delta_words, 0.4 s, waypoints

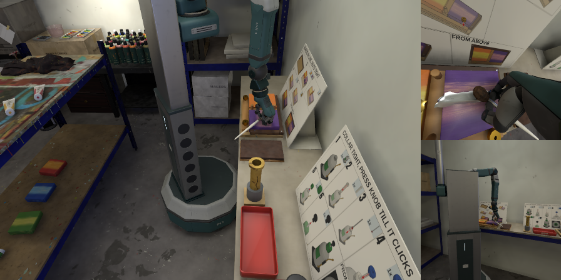R 183 680 948, -25 91 34, 58 42 -70, 1, tips 18 34 106, 20 55 107, 7 45 63. Base. Camera 735, -4 64 77, 100 6 0

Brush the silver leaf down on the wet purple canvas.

R left 4 up 7 away 1 tipaway 0 close 1t501506497i501495498m500500500 B500500500
